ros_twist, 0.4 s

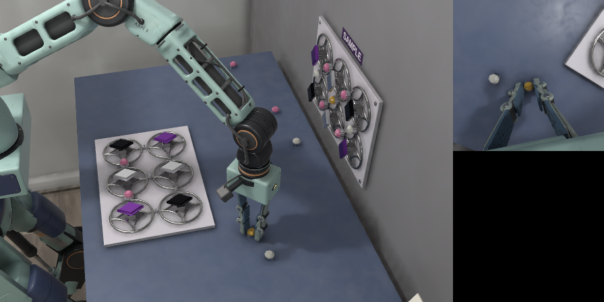R 563 -231 25, 0 0 -100, -71 70 0, 24. Base. Camera 339 -1037 1010, 15 73 -67, 98 -22 -1

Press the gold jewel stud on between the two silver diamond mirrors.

twist: {linear: {x: 0.000, y: 0.001, z: 0.011}, angular: {x: 0.00, y: 0.00, z: 0.00}}
gripper: {position: 0.017}
cmd_vel: {linear: {x: 0.000, y: 0.000}, angular: {z: 0.000}}
